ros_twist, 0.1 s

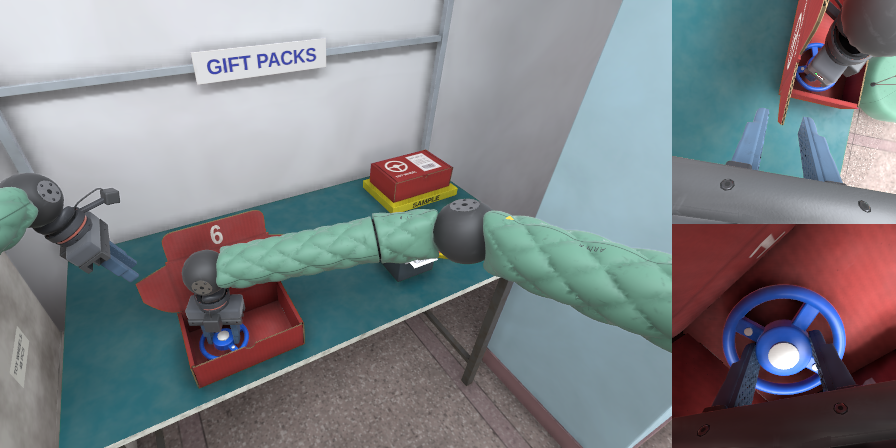R 740 368 27, 0 0 -100, -29 -96 0, 48. L 796 510 237, 5 -43 -90, -99 -16 2, 30. Base. Camera 148 303 773, 75 -26 -61, -32 -95 1

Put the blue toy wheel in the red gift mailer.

right_twist: {linear: {x: 0.000, y: -0.002, z: -0.027}, angular: {x: -0.02, y: 0.04, z: 0.00}}
right_gripper: {position: 0.063}
left_twist: {linear: {x: 0.000, y: 0.000, z: 0.000}, angular: {x: 0.00, y: 0.00, z: 0.00}}
left_gripper: {position: 0.030}
cmd_vel: {linear: {x: 0.000, y: 0.000}, angular: {z: 0.00}}
